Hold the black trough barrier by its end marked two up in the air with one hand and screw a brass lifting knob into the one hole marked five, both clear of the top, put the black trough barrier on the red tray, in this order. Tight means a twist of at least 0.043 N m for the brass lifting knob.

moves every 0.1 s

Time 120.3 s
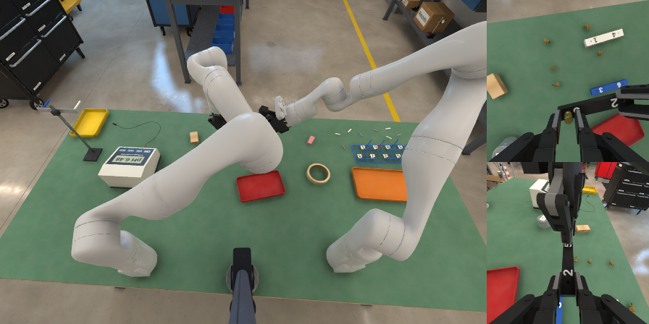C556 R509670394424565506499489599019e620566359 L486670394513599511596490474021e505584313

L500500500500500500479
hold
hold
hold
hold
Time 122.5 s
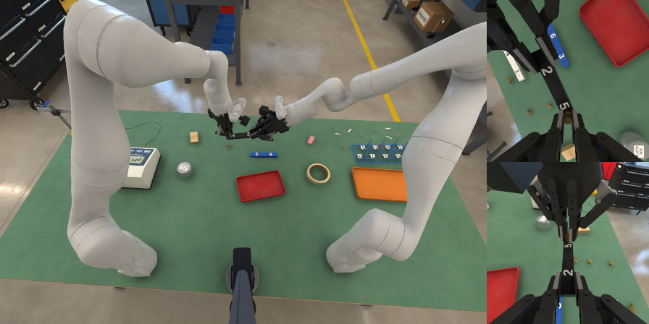C556 R509670395423564506500489599019e621567359 L486670394512599511455515412011e455545326

L499499500503529503500
L499499500504529503500
L499499500504529503500
L499499501503529503500
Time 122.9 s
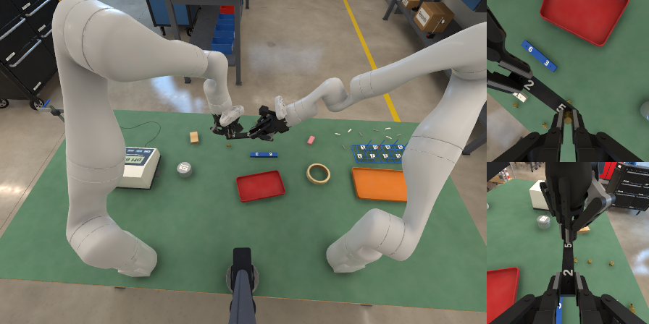C556 R509670395423564507500489599019e621567359 L486670394512599511420516442011e450544328

L499499501503529503500
L499500500504529503500
L499500500504529503500
L499499500503529503500
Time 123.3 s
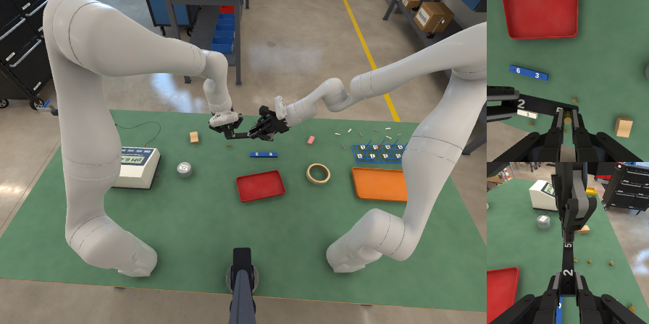C556 R509670395423564507500489599019e621567359 L486670394512599511402514484011e446544330

L500499500503529503500
L500500500504528503500
L500500501504529503500
L499500500504529503500
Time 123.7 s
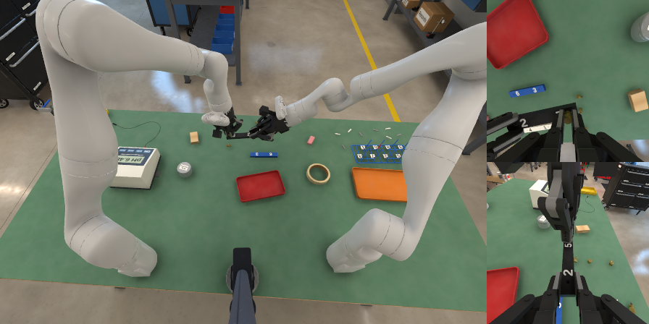C556 R509670395424564507500489599019e621567359 L486670394512599511405508530011e442544332

L499500500503529503500
L500500500503529503500
L500499501504530503500
L500499500504531503500
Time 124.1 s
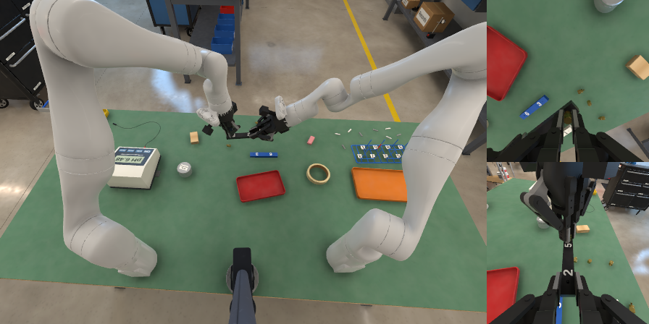C556 R509670395424564507500489599019e621567359 L486670394512599511428502569011e438544335

L500499500504530503500
L500500500504530503500
L500500500504531503500
L500500500504531503500
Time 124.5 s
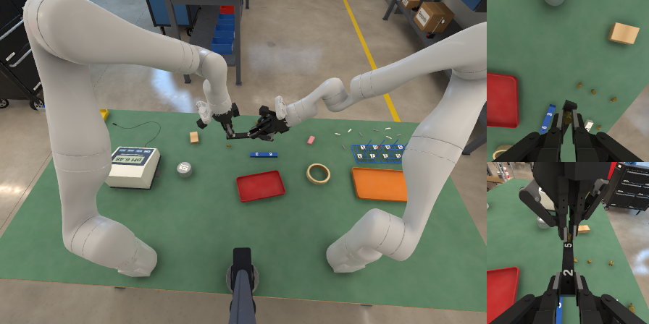C556 R509670394424564507500489599019e621567359 L485670394513599511468494595011e434545337

L500500500504530503500
L500499500504530504500
L500499500504530504500
L500500500503530503500
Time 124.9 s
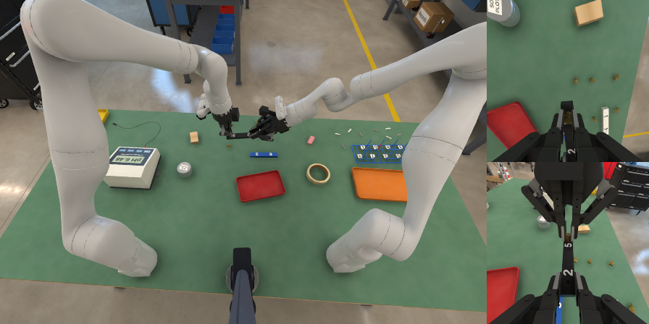C556 R509670394424564506499489599019e621567359 L485670394512599511516487598011e430546340

L500500500503530503500
L500500500504531503500
L500500500504531503500
L500500500504530503500
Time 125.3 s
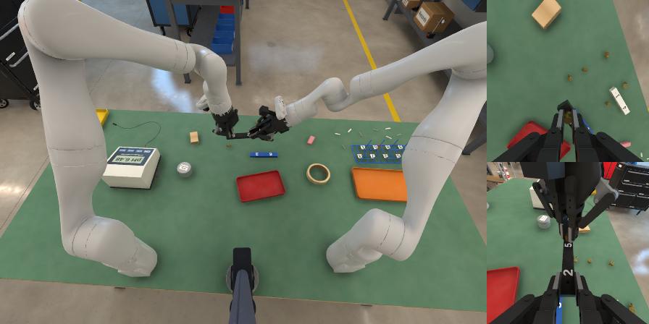C556 R509670394424564506499489599019e620567359 L485670394513599511560484578011e425548343

L500500500504530503500
L500500500504530504500
L500500500504530504500
L500500500503531503500
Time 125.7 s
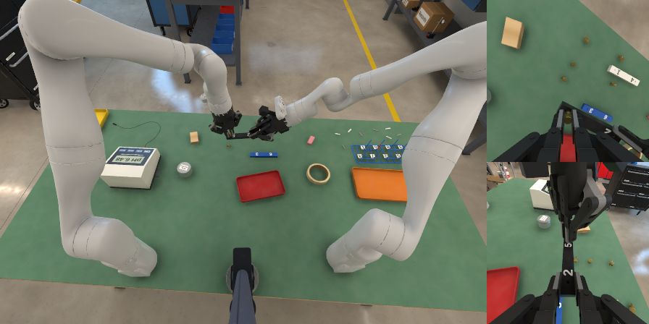C556 R509670394424564506499489599019e620567359 L486670394512599511590484541011e421550347

L500500500503530503500
L500500500504529503500
L500500500504530503500
L499500499504532504500e481516518
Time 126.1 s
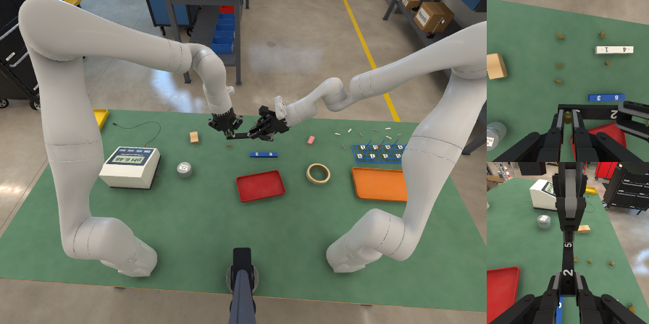C556 R509670394424564506499489599019e620567359 L486670395513599511599487501011e417552350

L500500499504533504510e473525526
L500500501503522502500e481519519
L500500501e493508508
hold
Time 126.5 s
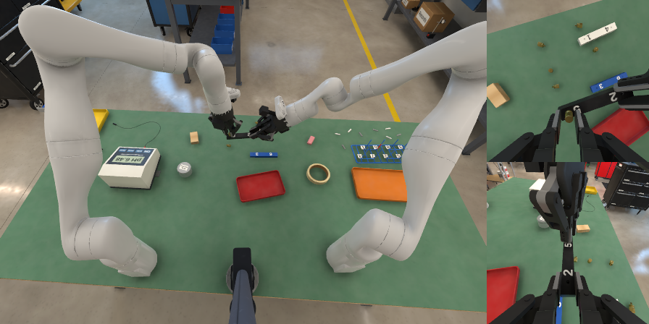C556 R509670395424565506499489599019e620566359 L485670395513599511592492463021e409559358

L500500500499498500500
L500500500498485499500e513488488
L500501499496469497500e526476475
L501499499495463496500e530474471
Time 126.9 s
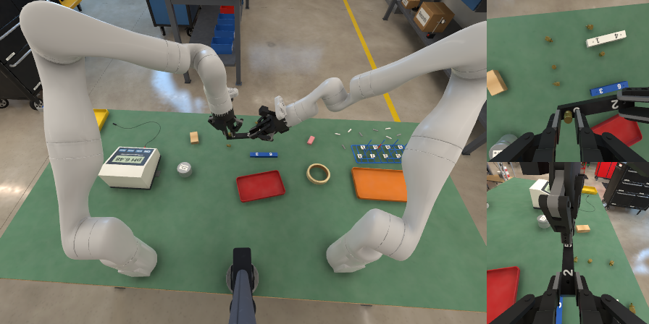C556 R509670394424565506499489599019e620566359 L486670394512599510598489486021e415554353

L499499501496465496500e528480474
L500498501497468496500e521486481
L500499500496470497500e513492488
L500500500496470497500
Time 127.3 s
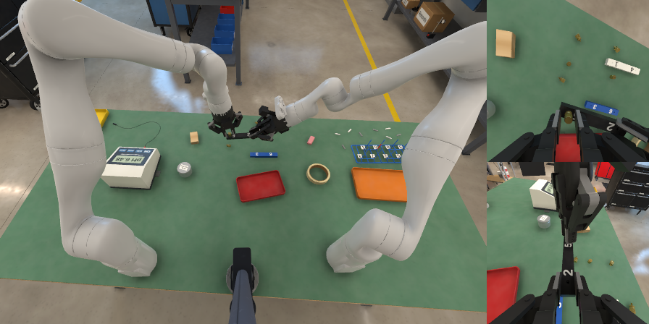C556 R509670394424565506499489599019e620566359 L485670394512599510592485537021e424548344

L500500500496470496500
L500499500496470496500
L500500500496470497500
L501501499496470497500
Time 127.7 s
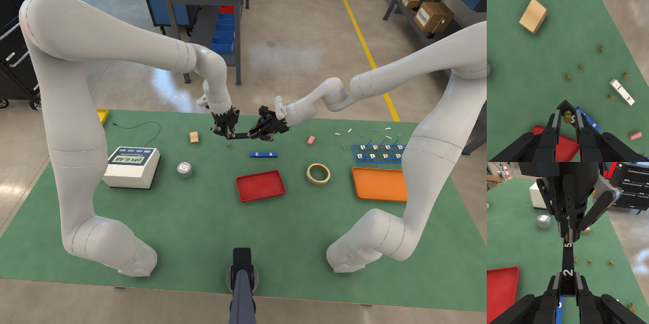C556 R509670394424565506499489599019e620566359 L486670394513599510563484576021e428547342

L499500500496469497500
L500499500496469497500
L500500500497470497500
L500500500497470497500
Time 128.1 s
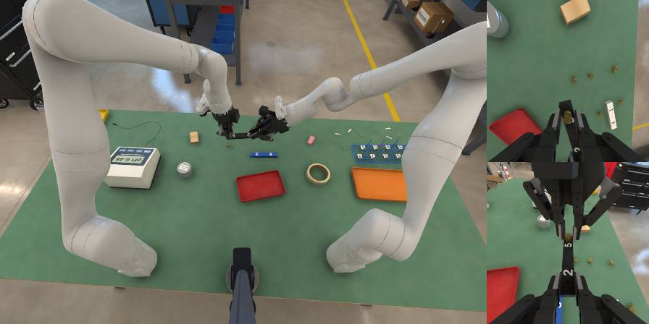C556 R509670394424565506499489599019e620566359 L486670395513599510526487596021e432545339

L500500499496470497500
L500500500496470497500
L500500500496470497500
L500500500496471496500
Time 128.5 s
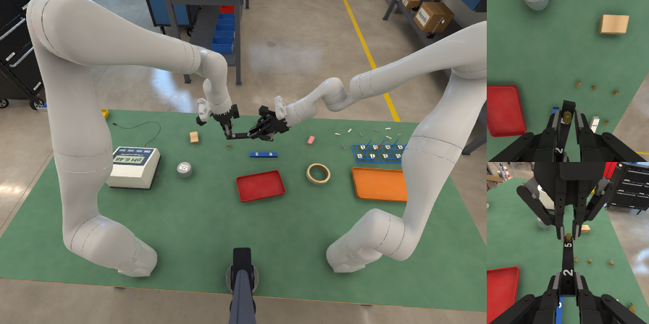C556 R509670394424565506499489599019e620566359 L485670394512599510473494596021e436545336

L500500500497471497500
L499500500497471497500
L501499499496471497500
L500500501496470497500
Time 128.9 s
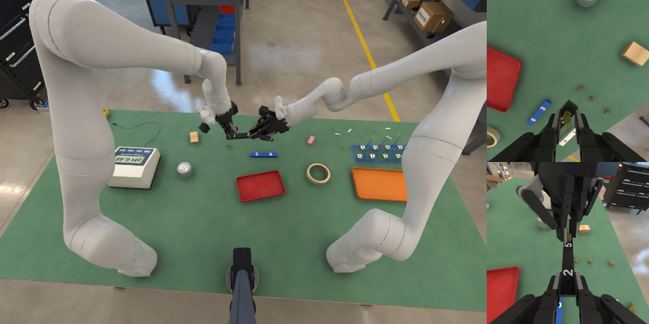C556 R509670394424565506499489599019e620566359 L485670394513599511437500578021e440544334

L501501500496470497500
L499501500496471497500
L500500500497471497500
L500499500497471497500
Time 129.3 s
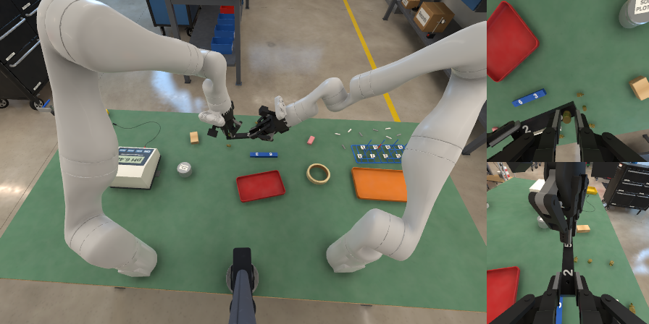C556 R509670394424565506499489599019e620566359 L485670394513599510409508541021e444544331

L500499500496471497500
L500500500496470497500
L501501500496470497500
L500501500496471497500
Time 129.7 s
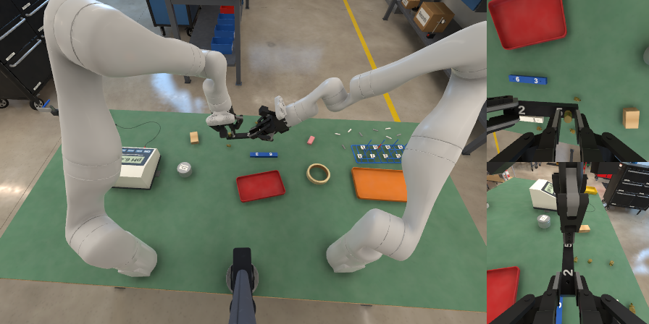C556 R509670394424565506499489599019e620566359 L486670394513599511402514490021e448544329

L499500500496471497500
L500500499496471497500
L500500500496470497500e514502493
L500500500496470497500e514502493
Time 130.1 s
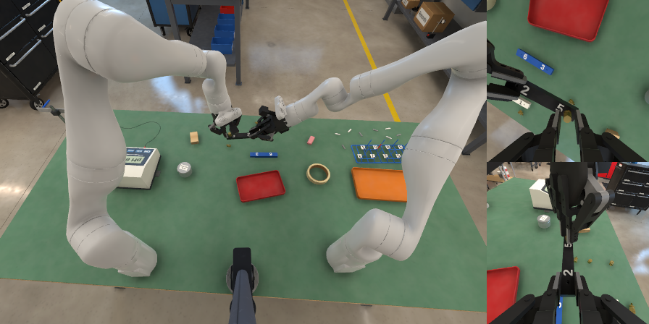C556 R509670394424565506499489599019e620566359 L486670394513599510418517446021e452544327

L500500500496471498500e511502495
L500500500496471498500
L501500500496471497500
L500500500497470497500
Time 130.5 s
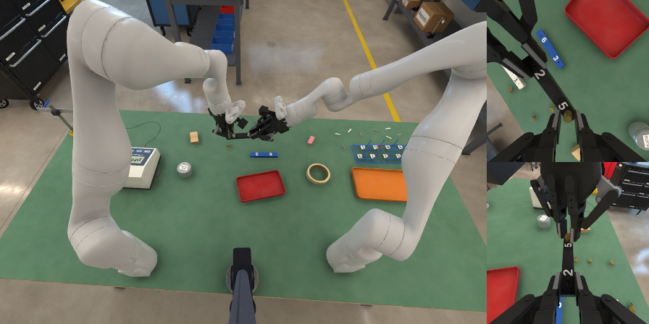C556 R509670394424565506499489599019e620566359 L486670394513599510451515414021e457545325

L500501500496471497500
L500501500496471497500
L499500501496471497500
L500500499496472497500e514504493
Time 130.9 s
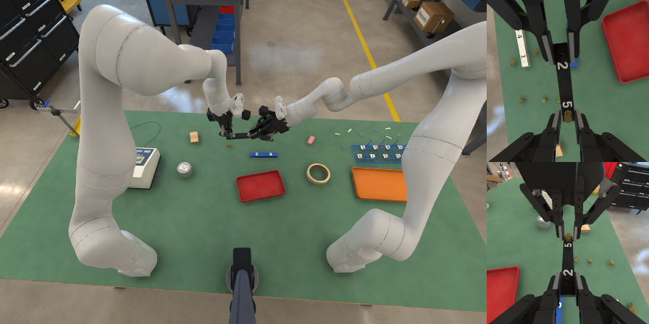C556 R509670394424565506499489599019e620566359 L486670394513599510495511401021e461546323

L499501500496468497500e525509489
L500501499495464496500e535515486
L500500500495462496500e540521486
L501500501495462496500e541525487
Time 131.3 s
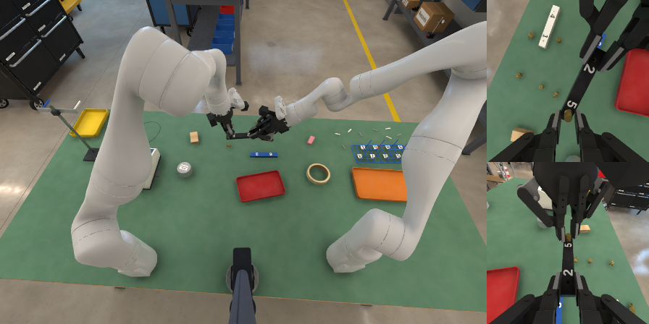C556 R509670394424564506499489599019e620567359 L485670394513599511548503412021e475552317

L501501500495463496500e542530489
L500501500495464496500e540534491
L500500500495466496500e536535494
L500501500496468497500e533537497
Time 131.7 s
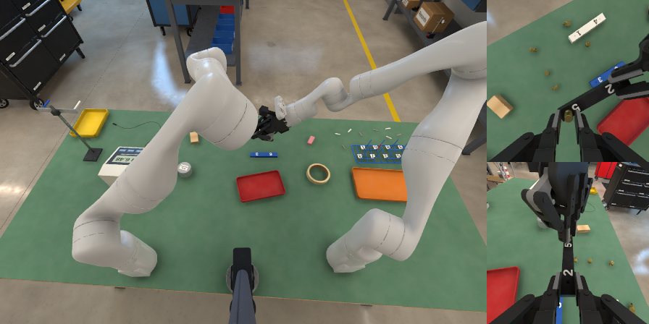C556 R509670394424565506499489599019e620567359 L485670394513599511588494452021e493567313

L500501500497475497500e525532499
L500502500498488498500
hold
hold
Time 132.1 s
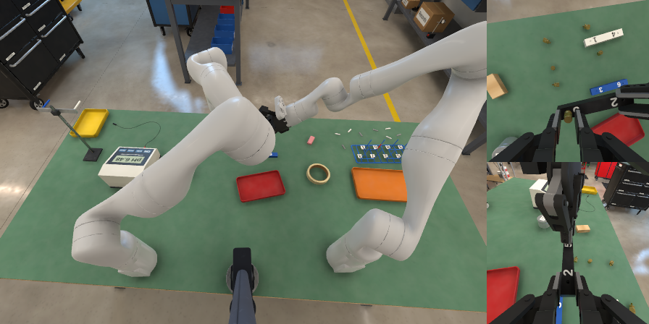C556 R509670394424565506499489599019e620566359 L486670394513599511596490474021e499575312

L500500500
hold
hold
L501500500
hold
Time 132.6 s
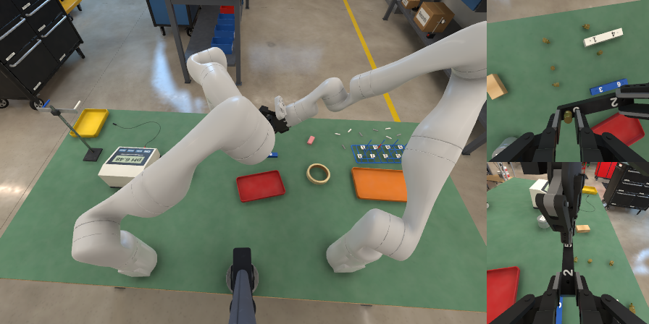C556 R509670394424565506499489599019e620566359 L486670394513599511596490474021e499575313

hold
hold
L500500500500500500479
hold
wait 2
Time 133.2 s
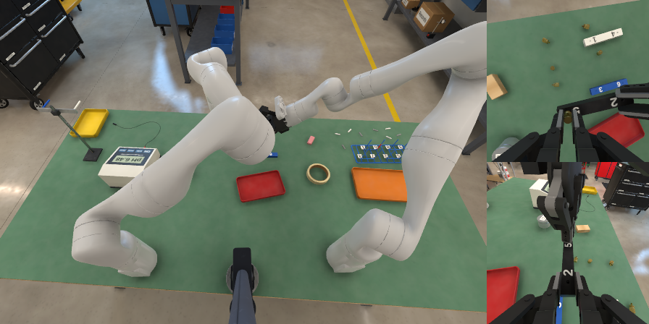C556 R509670394424565506499489599019e620566359 L486670394513599511596490474011e499575313

hold
hold
L500500500501506501500e494492500
L500500500502520502500e480474501
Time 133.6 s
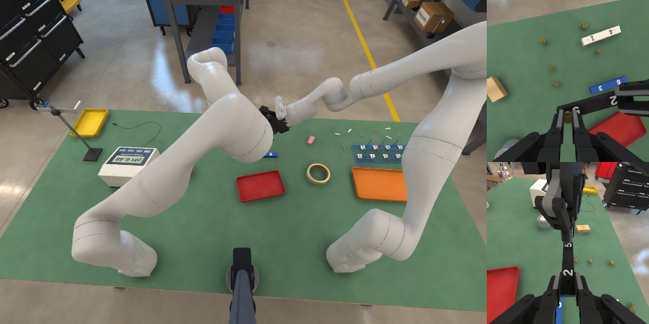C556 R509670394424565506499489599019e620566359 L486670394513599511594492466011e498573313

L499500500504530503500e467462504
L499499500505535504500e459459506
L500499500505536504500e456462509
L500499500505535504500e456468512
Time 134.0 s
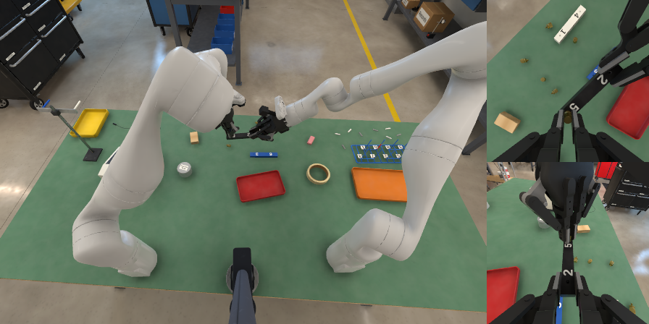C556 R509670394424564506499489599019e620567359 L486670394512599510563500422011e481557316

L500499500504535503500e458474513
L500499500504535503500e459479515
L500499500505534503500e460483515
L500499499505532503500e464487514
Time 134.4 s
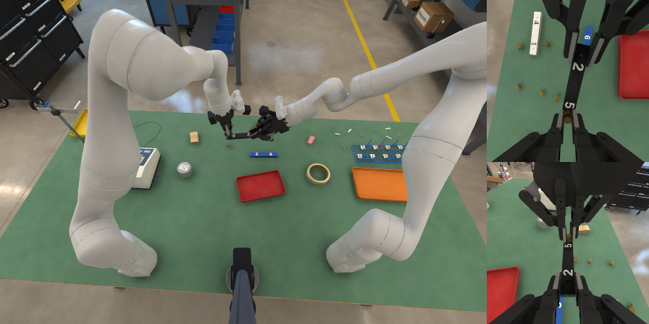C556 R509670394424564506499489599019e621567359 L486670394512599511513509401011e464547322

L500499499504530503500e472491512
L500499500503530502500
L500499500503530503500
L500499500504529503500
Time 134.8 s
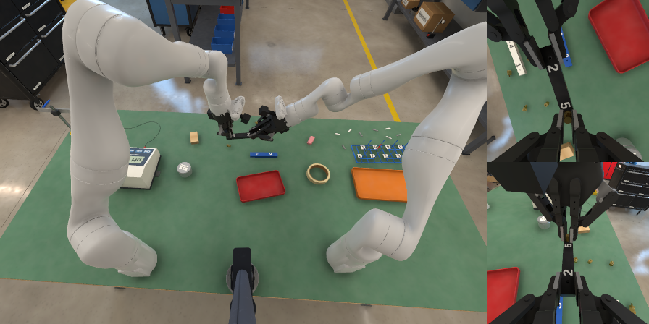C556 R509670394424564506499490599019e621567359 L486670394512599510467514407011e454545326

L501499500504529503500
L500499500504529503500
L500499500504529503500
L500499500503529503500
